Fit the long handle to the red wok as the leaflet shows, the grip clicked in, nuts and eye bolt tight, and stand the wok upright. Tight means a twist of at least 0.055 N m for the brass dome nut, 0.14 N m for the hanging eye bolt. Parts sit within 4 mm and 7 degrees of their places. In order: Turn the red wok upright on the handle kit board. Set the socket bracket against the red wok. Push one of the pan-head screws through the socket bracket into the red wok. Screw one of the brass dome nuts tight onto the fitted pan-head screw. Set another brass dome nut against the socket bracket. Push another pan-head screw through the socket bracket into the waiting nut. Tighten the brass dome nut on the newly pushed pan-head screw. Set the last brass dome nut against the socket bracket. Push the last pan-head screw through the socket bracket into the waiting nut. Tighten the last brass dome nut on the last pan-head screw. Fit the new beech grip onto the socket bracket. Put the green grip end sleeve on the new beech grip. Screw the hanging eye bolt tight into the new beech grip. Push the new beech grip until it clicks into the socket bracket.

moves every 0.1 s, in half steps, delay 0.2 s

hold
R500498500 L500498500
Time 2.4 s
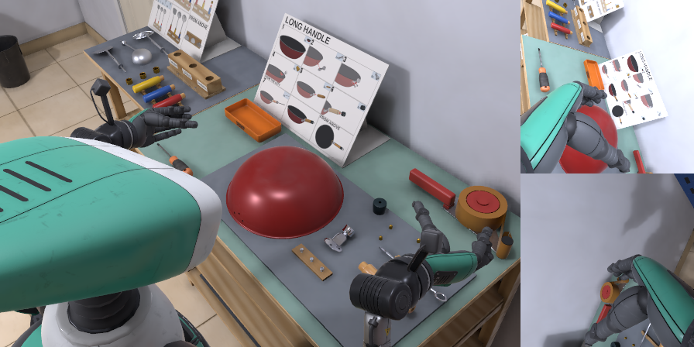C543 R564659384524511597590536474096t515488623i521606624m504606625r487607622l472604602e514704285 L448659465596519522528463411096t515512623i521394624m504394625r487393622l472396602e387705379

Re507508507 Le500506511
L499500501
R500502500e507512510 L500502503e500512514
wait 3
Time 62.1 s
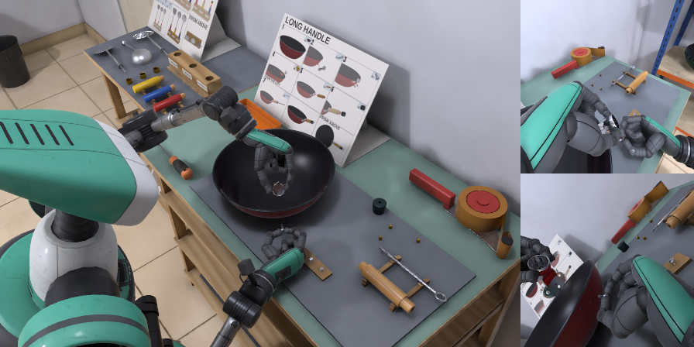C543 R495722438493504600600500507000t518535606i519555608m507545564r490542558l478541552e423750327 L494695440504582443400500492013t515473624i515436625m507455563r490458556l478458551e409701509

L500546494
L498540504
L497534508e479502506
L498526510e481498507
L500514506
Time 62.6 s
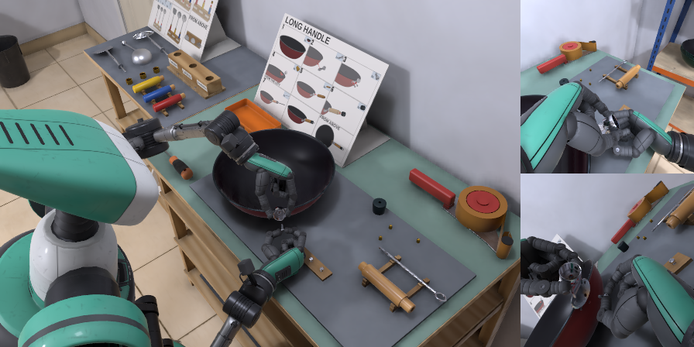C543 R495722438493504600600500507000t518535606i519555608m507545564r490542558l478541552e423750327 L493705436504582443400500493013t515473624i515436625m507455563r490458556l478458551e406705508

L500504503
hold
hold
hold
hold
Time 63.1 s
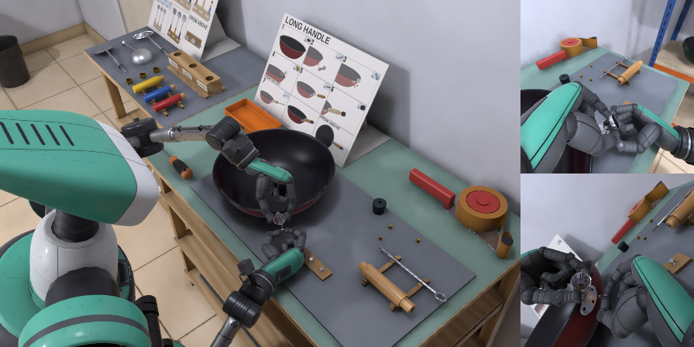C543 R495722438493504600600500507000t518535606i519555608m507545564r490542558l478541552e423750327 L493709437504582443400500493013t515473624i515436625m507455563r490458556l478458551e404705509

L501498499
hold
hold
L499500499
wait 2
R495502510496504496500 L501500501510500502500
R494504520490508493500 L501502501517500503500
R494504525487510493500e476504542 L500504503520500503500
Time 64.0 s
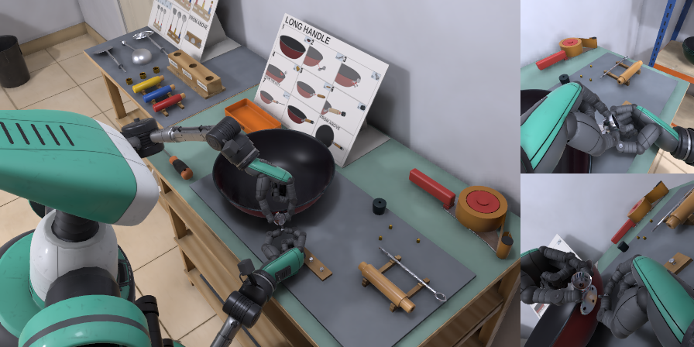C543 R495722438493504600600500507000t518535606i519555608m507545564r490542558l478541552e423750327 L493709437504582443400500493013t515473624i515436625m507455563r490458556l478458551e404705509

R494504522487510495500e479502536 L500504503517500503500
R497502514492508497500 L501502501511500503500
L500500500
L499498499501500499500
R499498499
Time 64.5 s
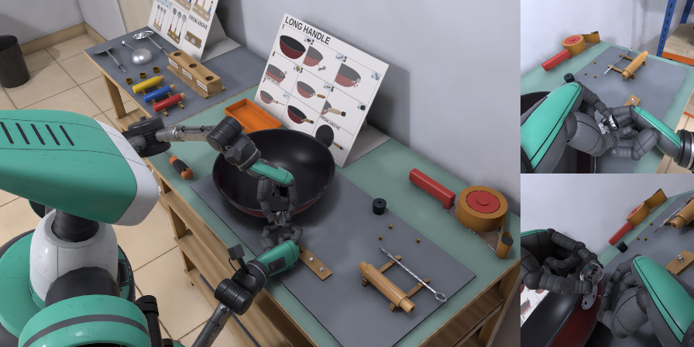C543 R494723443501513599600496500000t518535606i519555608m507545564r490542558l478541552e417751336 L494711438502589455400498493013t515473624i515436625m507455563r490458556l478458551e409703508

hold
hold
L500500503
L500502503
hold
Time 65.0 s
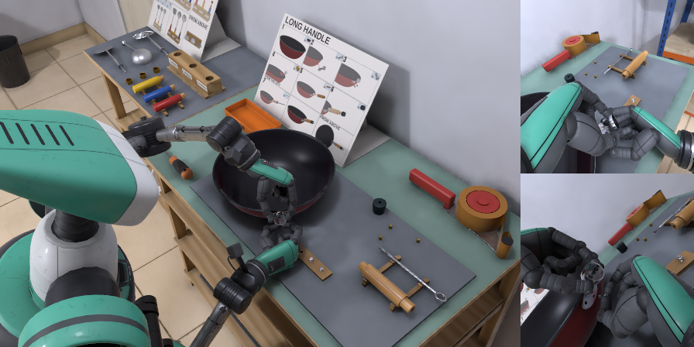C543 R494723443501514599600495500000t518535606i519555608m507545564r490542558l478541552e417751337 L494710438502590456400499493013t515473624i515436625m507455563r490458556l478458551e409703508

hold
hold
Rt500503499i501495497r500501500 L501498499t501486496i502511497r500499500
hold
hold
L500498500
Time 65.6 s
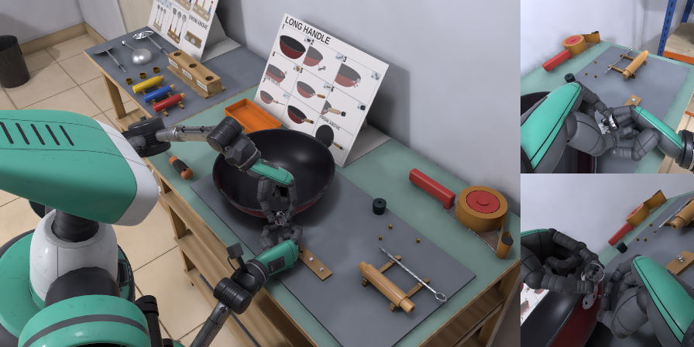C543 R494723443501514599600495500000t518535606i519554608m507545564r490542558l478541552e417751337 L494711438502590455400499493012t515473624i515436625m507455563r490457556l478458551e409703508

hold
hold
L497498500
hold
hold
L500498500
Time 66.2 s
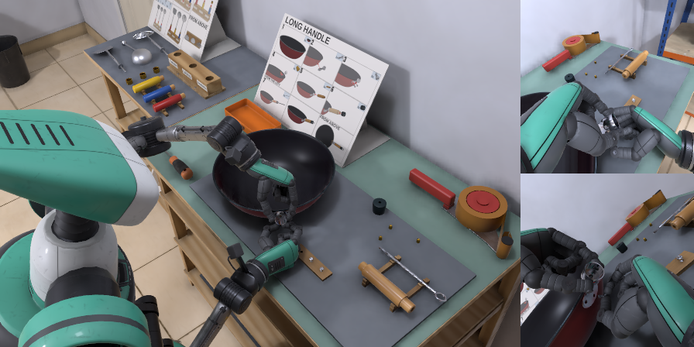C543 R494723443501514599600495500000t518535606i520554608m507545564r490542558l478541552e417751337 L494710438502590455400499493012t515472624i515435625m507455563r490457556l478458551e409703508

hold
hold
R500498506
R500496508e514500500
R500496506e516500496
R501498501e507500499
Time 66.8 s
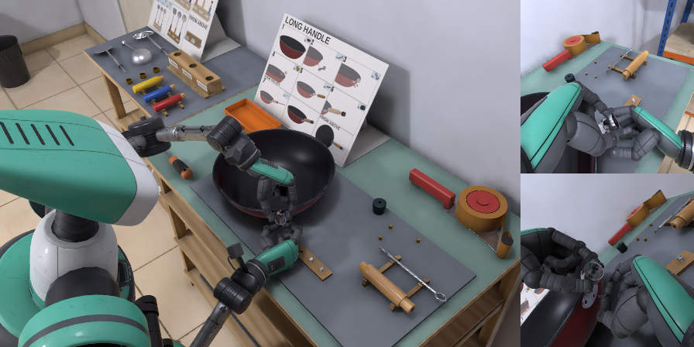C543 R494723444501514599600495500000t518535606i520554608m507545564r490542558l478541552e417751337 L494710438502590455400499493012t515472624i515435625m507455563r490457556l478458551e409703508

hold
hold
R499498501
Re509500495
R497498503
R498498504e514500492
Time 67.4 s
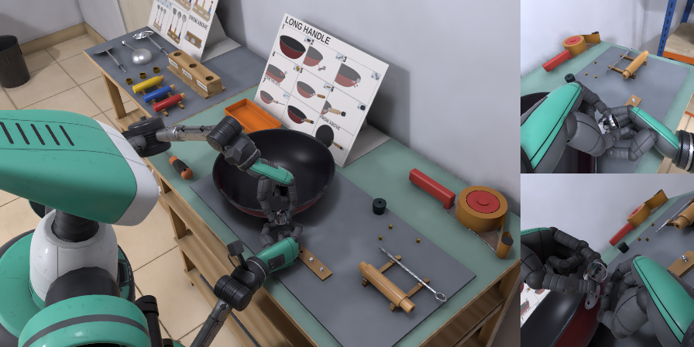C543 R494723445501514599600495500000t518535606i520554608m507545564r490542558l478541552e419751336 L494710438502590455400499493012t515472624i515435625m507455563r490457556l478458551e409703508

hold
R500498503
R500498503e513500493
R500498503e520498489
R499498501e516498491
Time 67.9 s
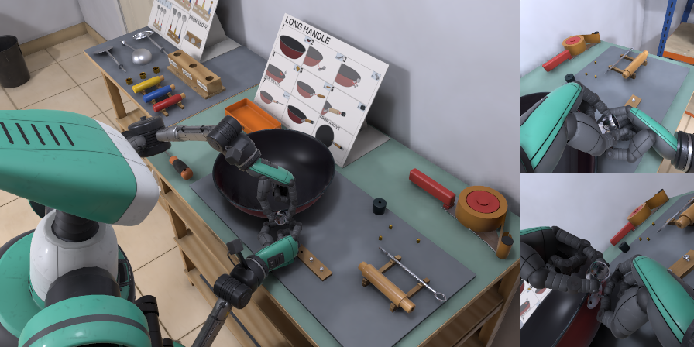C543 R493722445501514599600495500000t518535606i520554608m507545564r490542558l478541552e421751336 L494710438502590455400499493012t515472624i515435625m507455563r490457556l478458551e409703508

Re513498493
R499498501t501504498i500497498
R500498503
Re510498496
R500498503
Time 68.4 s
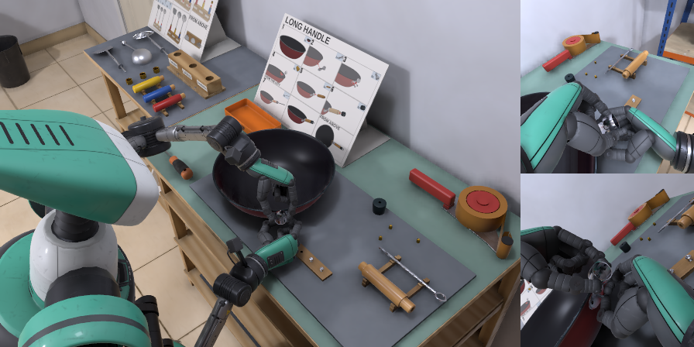C543 R493722446501514599600495500000t518535606i519554608m507545564r490542558l478541552e425751334 L494710438502590455400499493012t515472624i515435625m507455563r490457556l478458551e409703508

hold
Lt501488497
hold
hold
hold
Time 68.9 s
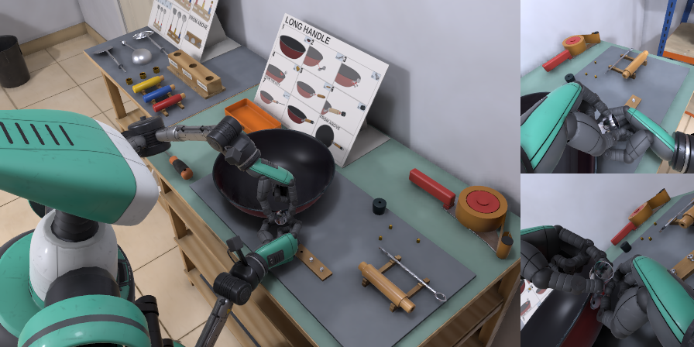C543 R493722447501514599600495500000t518535606i519554608m507545564r490542558l478541552e426750333 L494710438502590455400499493012t515472624i515435625m507455563r490457556l478458551e409703508

hold
R500498503
R498498504
R500498506
R500498506
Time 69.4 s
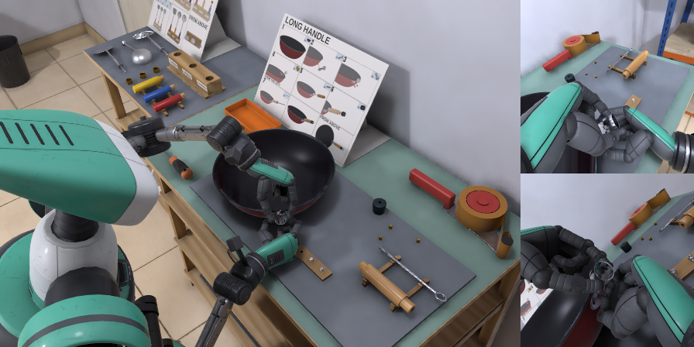C543 R493722447501514599600495500000t518535606i519554608m507545564r490542558l478541552e426750334 L494710438502590455400499493012t515472624i515435625m507455563r490457556l478458551e409703508

hold
R499498501
hold
hold
Rt500503499m500500501 L494498500500504494500
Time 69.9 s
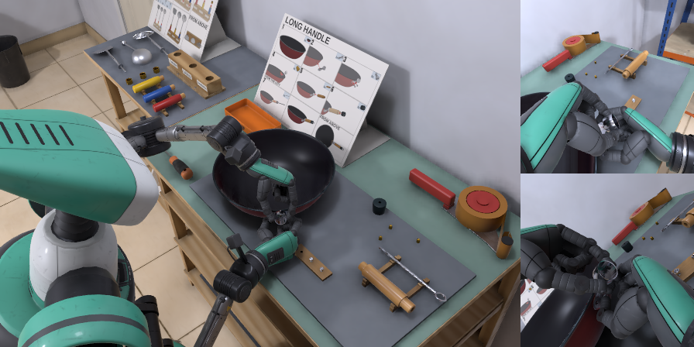C543 R493721448501514599600495500000t518535606i519554608m507545564r490542558l478541552e426750335 L494710438502590455400499493012t515472624i515435625m507455563r490457556l478458551e409703508

Rt499502500i500498499m500500502r500500501l500500501 L490498498502506487500
Rm500499503l501500502 L493498498500504489500
Rt500502499r500499502 L497500500
hold
hold
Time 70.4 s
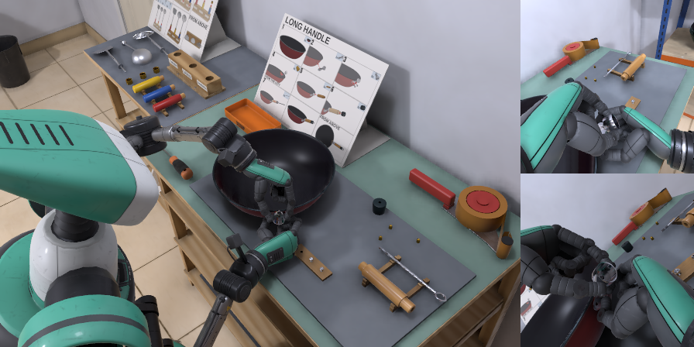C543 R493721448501514599600495500000t517535607i519555608m507544566r490542558l478541553e426750335 L493710438506589456400505496012t515472624i515435625m507455563r490457556l478458551e406703509

Lt501491498i501509498
Lt500497499i500503499
Lt500501500i500499500
Lt500501500i500499500
Lt500502500i500498500
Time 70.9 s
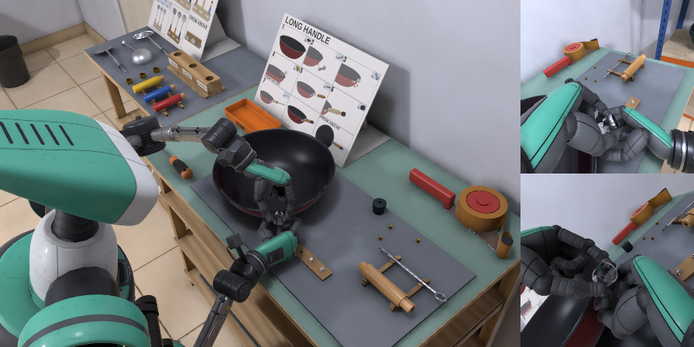C543 R493721448501514599600495500000t518535606i519555608m507544567r490541560l479541554e426750335 L493710438507589455400505496013t515473624i515435626m507455563r490457556l478458551e405703509

Lt500502500i500498500
Lt500505500i500494500m500500502r500501501l500501501
Lt500504500i500495500m500501506r500500503l500500503
Lm500502507r500502506l500501503
Lm500501507r500501503l501502506
L500496500m500500506r500503504
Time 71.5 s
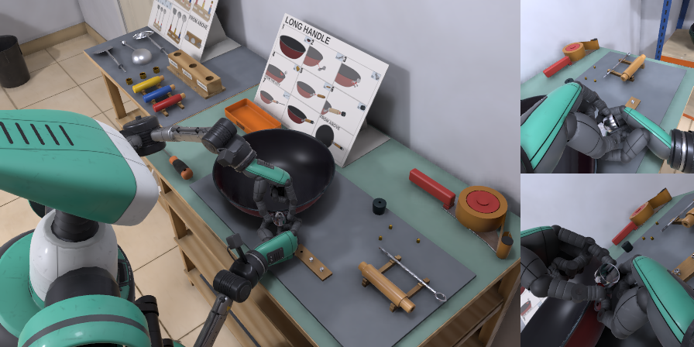C543 R493721448501514599600495500000t518535606i519555608m507544567r490541560l479541554e426750335 L493710438506589455400505496021t515478624i515428626m507456565r490458557l478459552e405703509

L498482507r500502504l500500503
L497464514l500500502
L497442520
L495430518r500499501
L497450511r500499501l501500501
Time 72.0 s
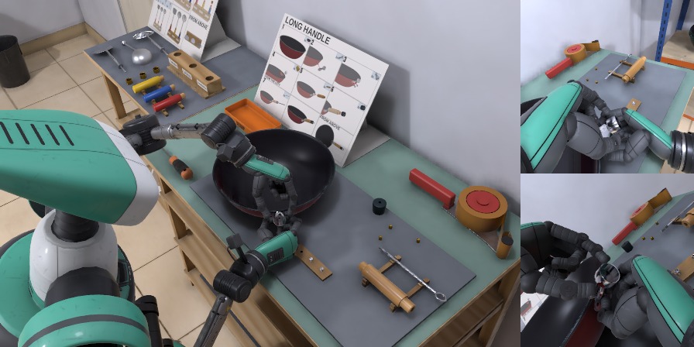C543 R493721448501514599600495500000t517535606i519555608m507544567r490541560l479541554e426750335 L493706439507589455400505496022t515479624i515427626m507457574r490461564l478460558e406702510

Lr500499501
L500498500
hold
R499498501501498501500 L500492500
R500498503500494508500e527498491 L498460507
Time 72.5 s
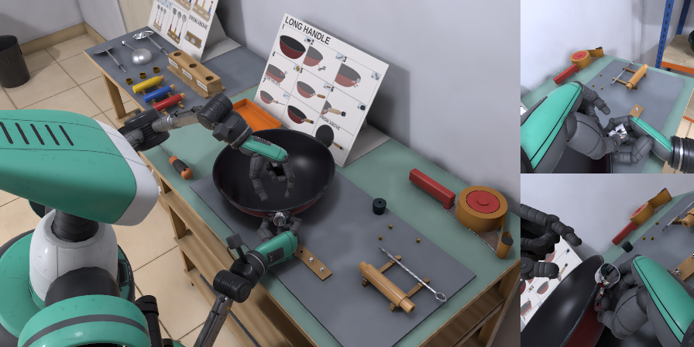C543 R493721448501514599600495500000t518535606i519555608m507544567r490541560l479541554e426750335 L492697442506589455400505496022t515479624i515427626m507457574r490460566l479461560e408699510

R500498503498492518500e547494483 L497432514
R500498503498490524500 L497446511
R499498501498490524500 L498478504
R499500501498490524500t501503499i501497498
R499500501498490524500 L500500500
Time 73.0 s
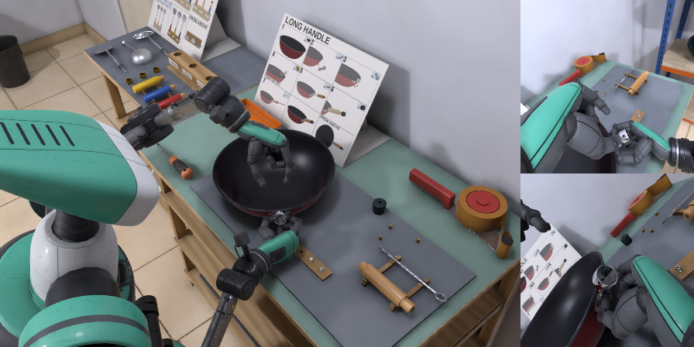C543 R493721448494514599600507505000t517535606i519555608m507544567r490541560l479541554e433749332 L492687444507589455400505496022t515479624i515427626m507457574r490460566l479461560e411695510

R501500501498494516500t501504498i501496498m500501499r500500499
Rr500501498l500500499
R500498500m500501498
Rt500502499i500497499m500500499
Ri500498499m500499501r500500501
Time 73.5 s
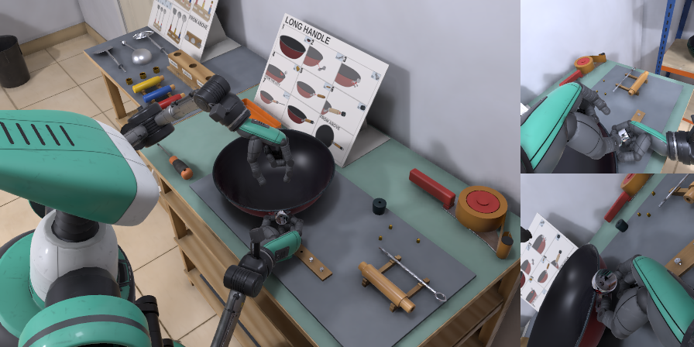C543 R493721448486513598597523511000t517535606i519554608m507545566r490542559l479541553e438748332 L492687444506589455400505496022t515479624i515427626m507457574r490460566l479461560e412695510

Rl500500501 Lt500503501i500495501
Rt501503499m500500502 Lt500513502i499485501
Rr500499501 Lt500525501i500474500
Lt500528498i500474497
Lt500521497i501483497
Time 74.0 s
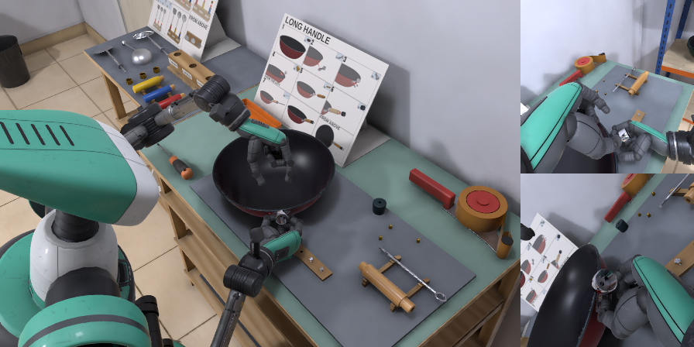C543 R493721448486513598597523511000t517535606i519554608m507544567r490542559l478541554e438748332 L492687444506589455400505496029t515483625i515421627m507456574r490460566l479461560e412695510

hold
hold
hold
R500500500500500497500 L547514497500504500500t501497501i500507502
R500500500500502492500 L592530496501510501500t501492502i500513502
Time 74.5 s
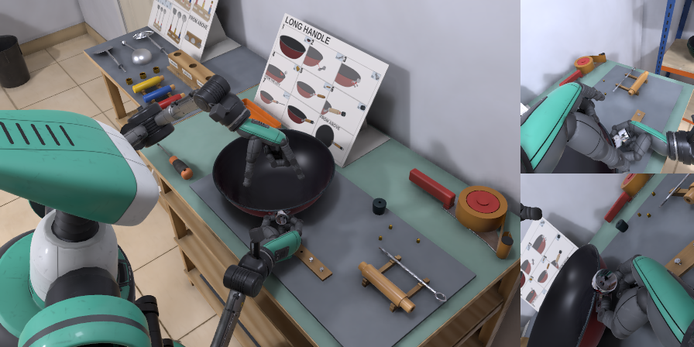C543 R493721448486513598597522511000t517535606i519555608m507544567r490541560l478541554e438748332 L492687444506589455400505496072t515512623i515395624m507456574r490460566l479461560e412695510

R501500501500504492500 L612542491504512502500t500487501i500515498
R500498500500504492500 L608548489507510499500t500486500i500511495
R499498501500504492500 L602554486509508497500t500489496i500509488
R499498501500504492500 L598560485513508499500t500491490i501511484
L594566483518510499500t500489483i501511488
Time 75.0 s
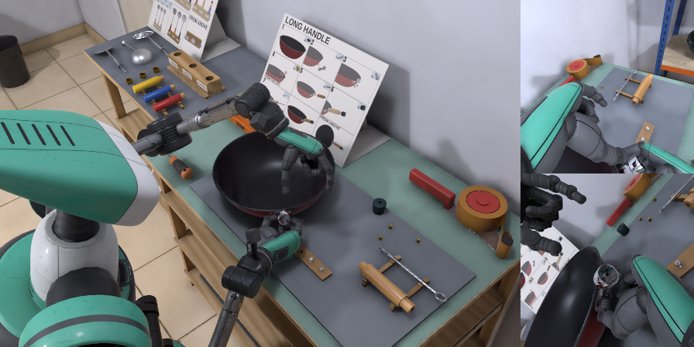C543 R493721448489514598598516508000t518535606i519555608m507544567r490541560l478541554e436749332 L515697442501591458400504505048t515498624i515413622m507456574r490460566l479461560e429698499

L591570486523510498500t500491486i501510494
L588576486528512495500t501489491i501510499e551488446
L585580488534512495500t501489497i501511500
L584580495541512494500t502489499i501505500
L576576499541512494500t501491500i501504500
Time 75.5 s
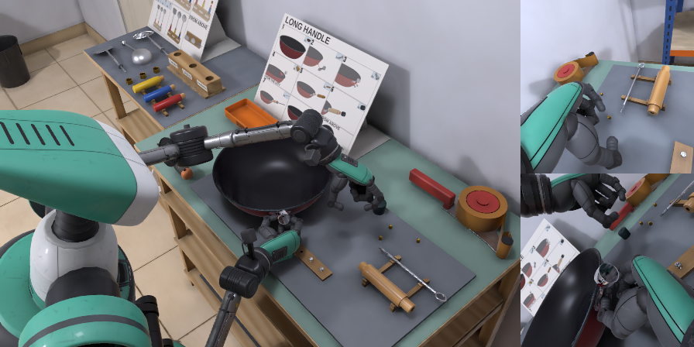C543 R493721448491514599599513507000t518535606i519555608m507544567r490541560l478541554e435749332 L540716438498597477401502516023t516481607i517431608m507456574r490460566l479461560e444696484

L547546503528508495500i500502500
L517516503t499505499i500504499
Lt499503499i500505498m500500498r500500498l500500498
L499500501501500499500t500499500i500499500m499500501r500500501l500501500
Lt501497501i500498501r500500501l500501500
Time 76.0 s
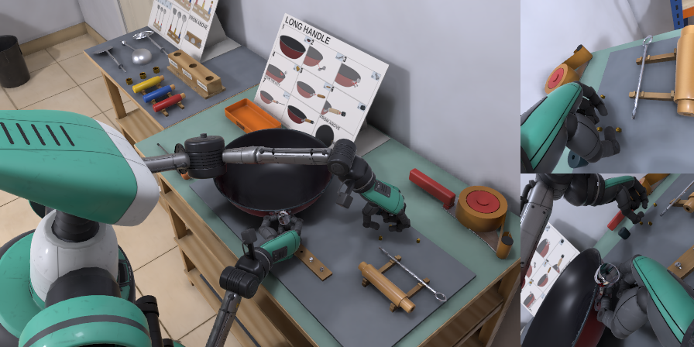C543 R493721448491514599599513507000t518535606i519555608m507544567r490541560l478541554e435749332 L552729439499600500403500524012t517474606i518437607m507456574r490460566l479461560e451694473

Ri500497499l501499501 L500502500t501496500r500500501l500500501
L497516503500494500500t500499499i500502499m500500499l500499500
L494532505500490500500t500498500i499500500m501500500
L494534505500492500500t500499500
L497528503i500499500m500500501
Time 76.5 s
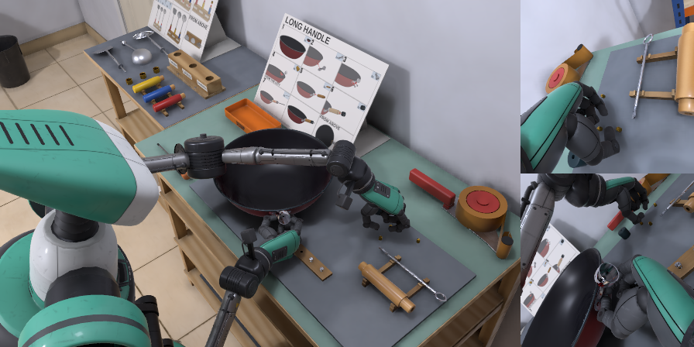C543 R493721448491514599599513507000t518535606i519555608m507544567r490541560l479540554e435749332 L552730440500600500403500522009t518471606i518437608m506457574r490460566l478461560e450695474

L499526501
L499524501
hold
L500504500
hold
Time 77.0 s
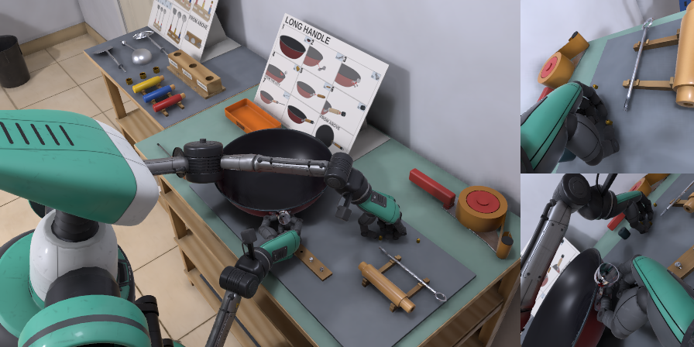C543 R493721448491514599599513507000t518535606i519555608m507544567r490541560l479540555e435749332 L551738440500600500402500519008t518469606i518437607m506457575r490460566l478461559e449699474

hold
Lt500498500i500502500
Lt500495500i500504500
Li500504500
Li501505500
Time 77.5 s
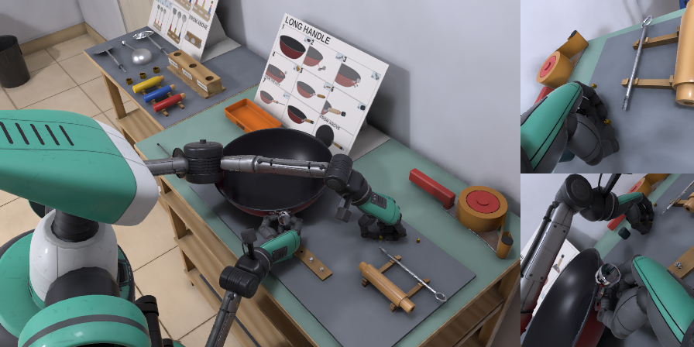C543 R493721448491514599599513507000t518535606i519555608m507544567r490541560l479540555e435749332 L551739440500600500402500519007t518469606i518437607m506457575r490460566l478461559e449699474

Li501505500
Lt500499500i501505500
Lt500498500i500505500
Lt500501500i500500499
Lt500499499i500501499m500500497r500500498l501500498
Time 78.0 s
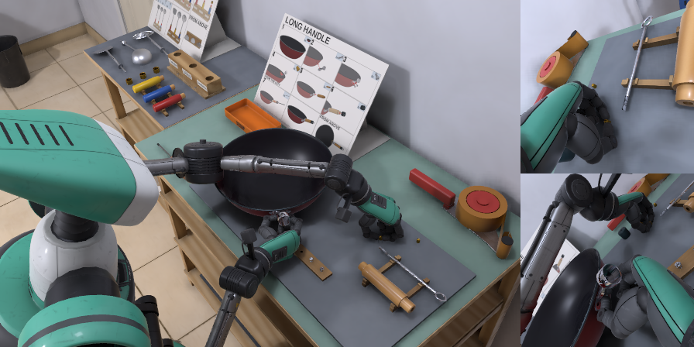C543 R493721448491514599599513507000t518535606i519555608m507544567r490541560l479540555e435749332 L551739440500600500402500519000t517465606i519444608m506457575r490460566l478461559e449699474

Lr500500497
Lt500497498i500503499m500500497r500500497l501500497
Lm500500497r500500497
Lm500500497r500500497l500500498
Lm500500497l500499498
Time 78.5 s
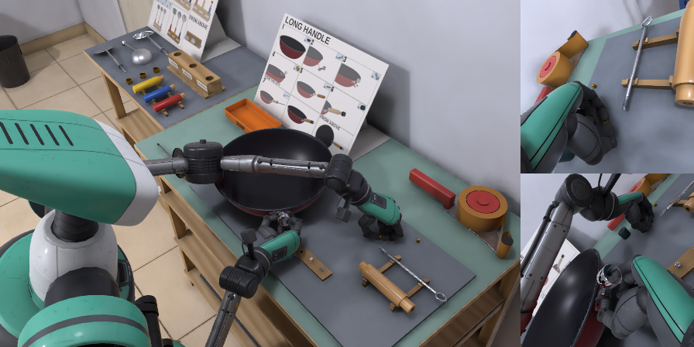C543 R493721448491514599599513507000t518535606i519555608m507544567r490541560l479540555e435749332 L551739440500600500402500519000t517464606i519445607m506457571r490460563l479461557e449699474

Lt501498499m500500497r500499498
Lt501498500l500499499
Lm500500499
hold
Lm500500501
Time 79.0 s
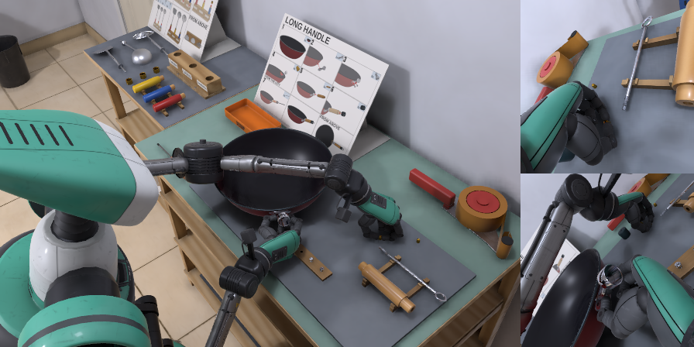C543 R493721448491514599599513507000t518535606i519555608m507544567r490541560l479540555e435749332 L551739440500600500402500519000t518464606i519445607m506456567r490459560l479459554e449699474

hold
hold
L499484501
L497466500500498500500
L490438504497488506500t500497499m500500499
L480418508494478514500e508456509
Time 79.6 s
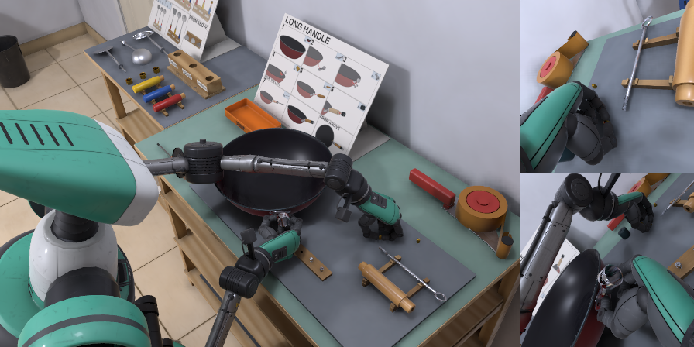C543 R493721448491514599599513507000t518535606i519555608m507544567r490541560l479540555e435749332 L551738440500600500402500519000t518464606i519445608m506456568r490459560l478459554e449699474

L466412516488464525500i501503499r500499499
L454418521485450534500t500497498l500500499
L447424522483444538500t501496498i501504498m500499499r500499498
L446430524483444538500t500496498m500499498l500500499
L444442525482444539500
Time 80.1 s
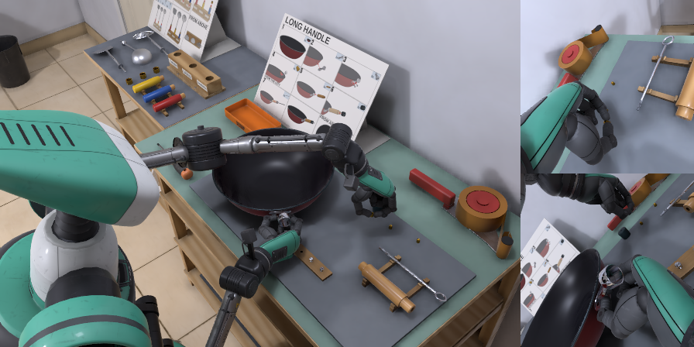C543 R493721448491514599599513507000t518535606i519555608m507544567r490541560l479540555e435749332 L544718443485598490401484494000t517464606i519445608m506456567r490458559l478459554e451689476

L444452525483444541500l500500499
L444462525483444541500
L444472525483444541500e493478513
Re506496495 L443482527483442541500e485474528
L440488526482442539500e478476538
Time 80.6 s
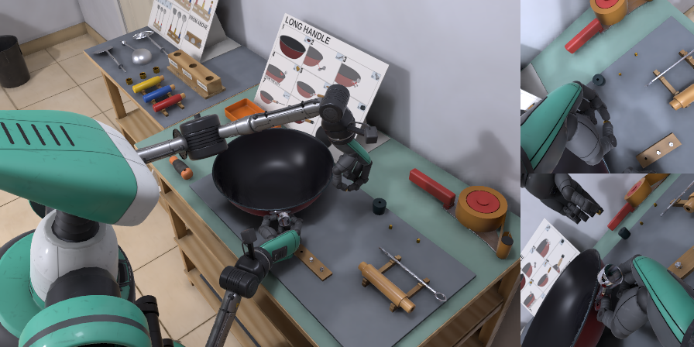C543 R493721448491514599599513507000t518535606i519555608m507544567r490541560l479540555e435749332 L529703448465586462428450453000t517464606i519445608m507455565r490458558l478459553e451681477

L440494526482444539500e469476546
L438504525482444539500e464478553
L438512525482444539500e459490555
L438520525482444539500e455506554
L438530525482444539500e446510556
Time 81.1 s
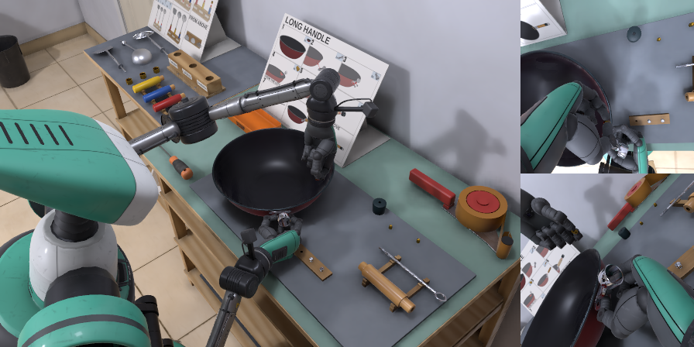C543 R493721448491514599599513507000t518535606i519555608m507544567r490541560l479540555e436749332 L512700454469563429486423438000t517464606i519445608m507455565r490458558l478459552e442675491

L437540524482444539500e436508558
L437548524482442539500e430520555
L439552519480444538500e431530549
L451554494485456531500
L468550472489470521500
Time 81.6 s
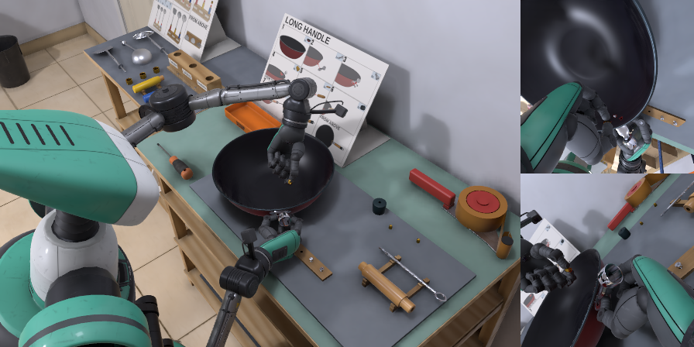C543 R493721448491514599599513507000t518535606i519555608m507544567r490541560l479540555e436749332 L498708459491545411537419455000t517464606i519445608m507455565r490458558l478459552e429678503

L485530473494486511500
L495510489497496506500
hold
Lt501498499i500503499m500500501l501500501
Lm500500502r500500501
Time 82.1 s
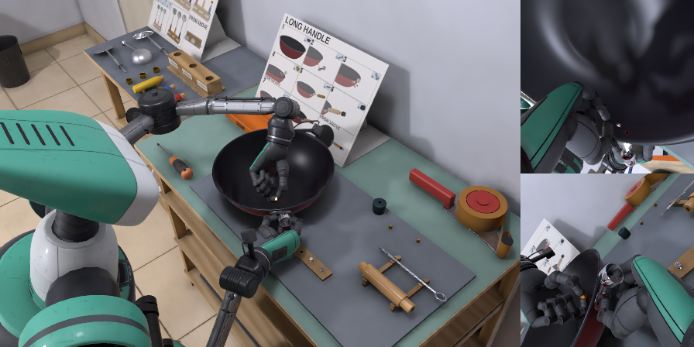C543 R493721448491514599599513507000t518535606i519555608m507544567r490541560l479540555e436749332 L491717456506538408559424473000t517464606i519445608m507455565r490458558l478459552e420684508

Lr500500502l501500502
hold
hold
Rt500502499i501497498m500500501 L502506493494508497500
L505512485490518495500
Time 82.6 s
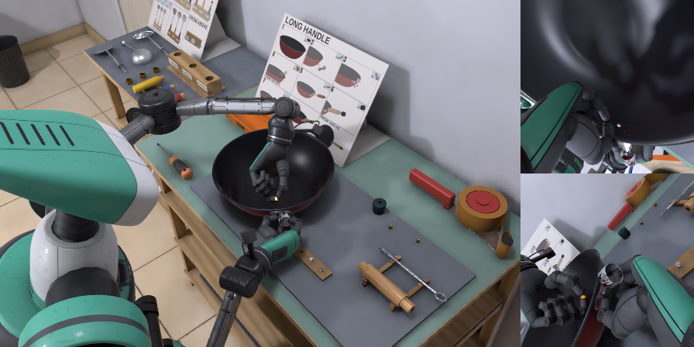C543 R493721448491514599599513507000t518535606i519555608m507544567r490541560l479540555e436749332 L491717456506538408560424473000t518464606i519445608m507456567r490458560l479459554e420684508

L508514482487520495500
L508512482490518495500m500501501r500501500
L503508486494512497500
L500504489
L502504490
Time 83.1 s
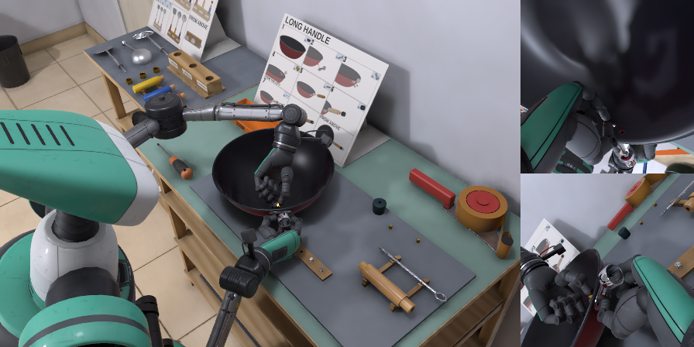C543 R493721448491514599599513507000t518535606i519554608m507544568r490541560l479540555e436749332 L492720452494530405553420471000t518464606i519445608m507456567r490458560l479459554e425686505

L500504492500500497500
L500502494504514463500
L501500499507532420500
L503496500509542396500e424496539
L503496500510544391500
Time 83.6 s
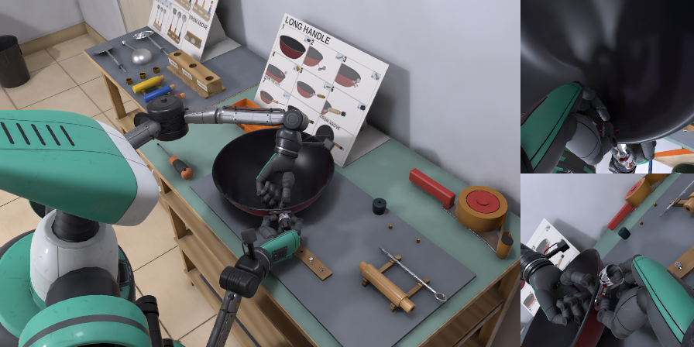C543 R493721448491514599599513507000t517535606i519554608m507544568r490541560l479540555e436749332 L493721450492531405543415469000t518464606i519445608m507457568r490459560l479459554e424687506

L501496499510544391500i501503498
L501496499510544391500t501497499i501504498
L499494499509544390500t501496499m500499499r499499499l500500499
L499494499509542393500i500504497m500499498e413500513
L500496500506526425500t500495498r500499498
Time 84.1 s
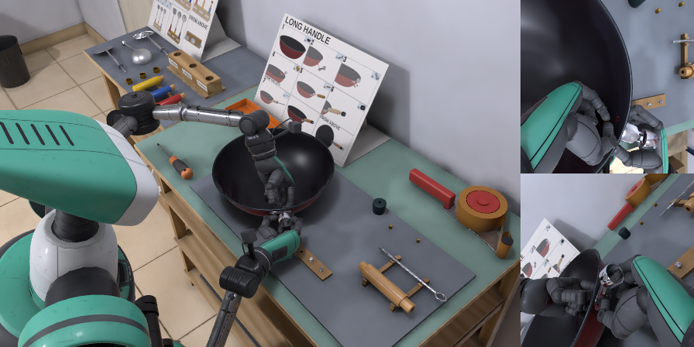C543 R493721448491514599599513507000t517535607i519554608m507544568r490541560l479540555e436749332 L493721450493547412442426465000t518464606i519446608m507457568r490459560l479459554e402688514

Lm500500498l500500499
L501500501499502493500t500496498i501504498
Lt500497498i500503498
L499500501t500497499m500500501r500500501
L499498501499498501500i500502499m500500502l500500501
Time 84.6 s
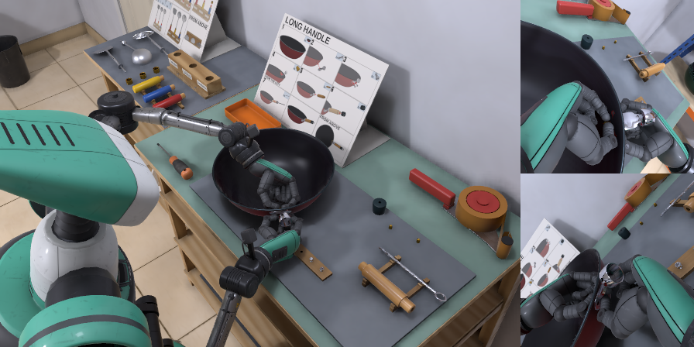C543 R493721448491514599599513507000t517535607i519554608m507544568r490541560l479540555e436749332 L494721450501553415407469479000t518465607i519446608m507456565r490458558l478459553e390688516

L499500499484496498500t500499500i500501500m500500501
L497504497469490496500t500501500i500499500m500500499r500500499l500500499
L497504500471478522500i500499500l500500499
L497502500483470555500t500502500i500498500
L499500499491466578500t500503500i499496500m500500501r500500501l500500501
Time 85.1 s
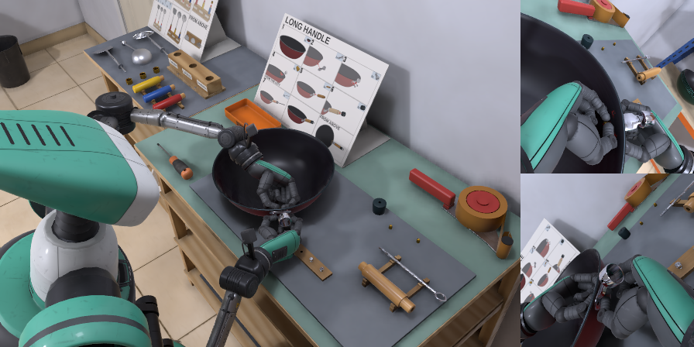C543 R493721448491514599599513507000t517535607i519554608m507544568r490541560l479540555e436749332 L494721450505543410408468479000t517465607i519446608m507456566r490458559l478459553e388689516

L499500499492464590500i499494500m500500503r500500502
L499500501493462597500t500501500m500501505l501502503e577490491
Ri500498499 L497500500493460600500m500501505r500500502
L499498499493460603500r500500502l501501503
L499498499491462602500m500500502l500500503
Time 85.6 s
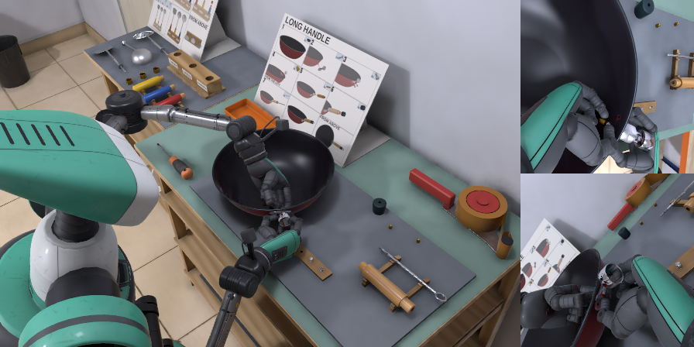C543 R493721448491514599599513507000t517535607i519554608m507544568r490541560l479540555e436749332 L493721450508537407460416463005t517468607i518440608m507456568r490458560l478460554e398687515

L499498499491462602500m500500502r499500502e587492467
L500496497491460602500m500500502
L500496497493468586500m500500502r500500502l500500502
L500498497496484548500m499499502r500500502
hold
